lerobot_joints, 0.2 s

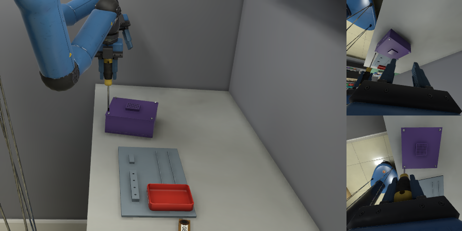R joints -43 18 100 0 -111 157, 430 109 222, 10 9 -99, 91 -41 6, 31. L joints 27 32 74 39 -113 -101, 588 329 247, 11 -59 -80, 99 7 9, 44. Torso joints 842. Base. Camera -185 -1236 735, 51 76 -40, 85 -51 11
{"right_j1.pos": -43.0, "right_j2.pos": 18.4, "right_j3.pos": 100.3, "right_j4.pos": -0.3, "right_j5.pos": -110.7, "right_j6.pos": 157.0, "right_grip.pos": 33, "left_j1.pos": 26.8, "left_j2.pos": 32.4, "left_j3.pos": 74.4, "left_j4.pos": 38.6, "left_j5.pos": -112.9, "left_j6.pos": -100.9, "left_grip.pos": 47, "t1.pos": 841.8, "forward.pos": 0.0, "left.pos": 0.0, "turn_left.pos": 0.0}

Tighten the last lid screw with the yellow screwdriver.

{"right_j1.pos": -43.2, "right_j2.pos": 18.4, "right_j3.pos": 100.3, "right_j4.pos": -0.4, "right_j5.pos": -111.0, "right_j6.pos": 132.0, "right_grip.pos": 0, "left_j1.pos": 26.8, "left_j2.pos": 32.4, "left_j3.pos": 74.3, "left_j4.pos": 38.6, "left_j5.pos": -112.8, "left_j6.pos": -101.0, "left_grip.pos": 47, "t1.pos": 841.9, "forward.pos": 0.0, "left.pos": 0.0, "turn_left.pos": 0.0}
